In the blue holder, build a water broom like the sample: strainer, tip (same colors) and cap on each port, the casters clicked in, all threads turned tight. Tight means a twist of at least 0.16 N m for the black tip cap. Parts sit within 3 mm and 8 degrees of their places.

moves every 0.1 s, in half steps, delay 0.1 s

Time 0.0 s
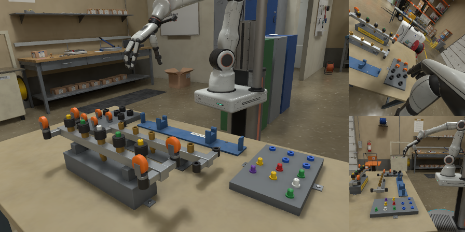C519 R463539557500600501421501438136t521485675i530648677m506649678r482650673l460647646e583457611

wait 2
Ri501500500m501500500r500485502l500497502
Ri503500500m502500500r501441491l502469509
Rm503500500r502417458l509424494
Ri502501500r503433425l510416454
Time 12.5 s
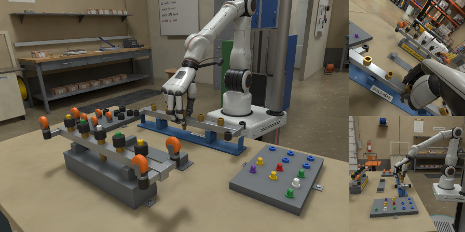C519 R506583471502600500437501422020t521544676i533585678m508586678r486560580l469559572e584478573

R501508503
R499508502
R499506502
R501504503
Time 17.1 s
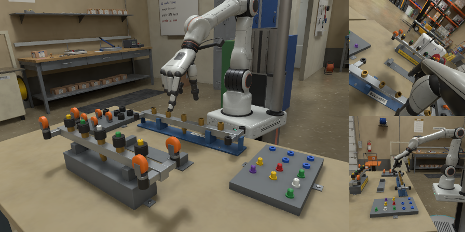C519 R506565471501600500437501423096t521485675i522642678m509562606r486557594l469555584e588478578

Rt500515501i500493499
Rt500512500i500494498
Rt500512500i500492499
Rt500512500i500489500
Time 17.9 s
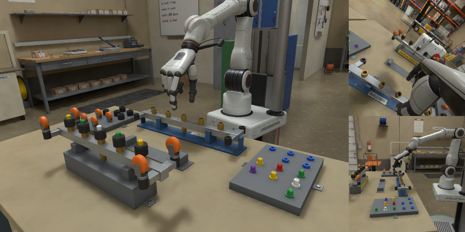C519 R506566471501600500437501423049t521518677i521614677m509561606r486557594l469555584e588478577

Rt501510484i502489481
Ri502490487
Rt501503491i502490495
Rt501506493i500497499
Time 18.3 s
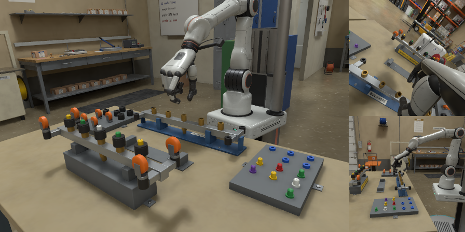C519 R506565471501600500437501423029t523529661i524598657m509561606r486557594l469555584e588478578

Rt501511495i500496500
Rt500505499i501496499m500500498r500500499l501500499
Rt500497499i500498500m500501500r500499500l501500500
Rt501500499r500499500
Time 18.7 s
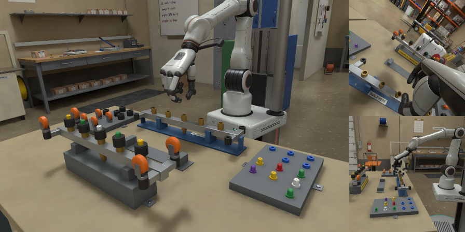C519 R506566471501600500437501423018t523537656i525592656m509561604r486557594l470555584e588478578

Rt501503498i500498499m500500501r499500500
R512498493500498500500t500503500i500499500r500501500
R535500480t500503499i500498499
R557500466499496502500t500508498i501493498m500500497r500501497l500501497
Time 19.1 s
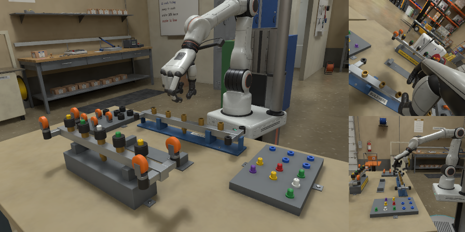C519 R508565470501600500437501422017t524538654i524592656m509562605r486557594l470555584e588478578

R568502457498494503500t500501500i500499500m499500500r500500499l500500501
R573504453497494501500t500500501i499503501m500500501r500500501l500500501
R576506452497494501500
R575506454497494501500r500500501
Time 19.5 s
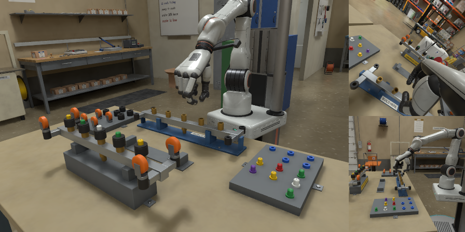C519 R523566460499600499440499420014t524541654i524591656m509561605r486557594l469556584e585479580

R575508454497494501500
R573510453496492499500
R573512453496492499500
R572514455496494499500
